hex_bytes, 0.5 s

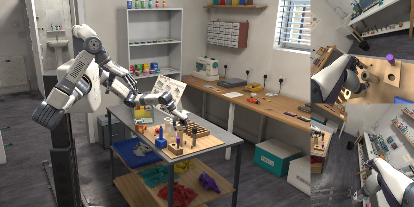R -151 344 1160, 0 100 0, 100 0 0, 96, tips 15 -12 123, 21 106 124, 4 106 125, -13 107 122, -28 104 102. L 157 741 1641, 0 100 0, -96 0 27, 30, tips 15 -16 124, 15 -78 125, 7 -43 74, -10 -40 66, -22 -39 59. Base. Camera 869, 0 33 95, 100 1 0

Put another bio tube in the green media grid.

8008008008008008000008008008008008008008008008008008008008008008008007FD887800800800BC17FE7B7800800843800800800800800800800800800800800800800
